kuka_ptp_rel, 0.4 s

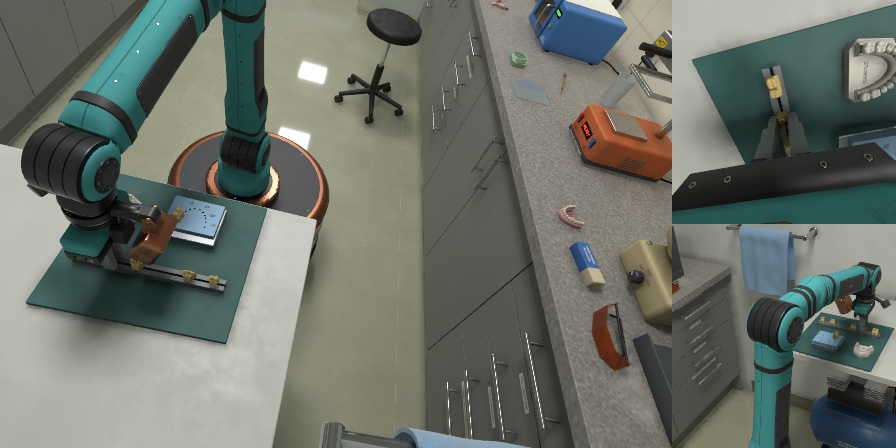R joints -14 4 100 0 76 -97, 673 147 38, 0 0 -100, -94 -35 0, 13. Camera 879 528 673, -62 -12 -78, -45 87 22

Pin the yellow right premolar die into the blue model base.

PTP_REL {A1 -0.17, A2 -0.70, A3 -1.80, A4 -0.02, A5 2.57, A6 -1.84}
GRIP(0.0)
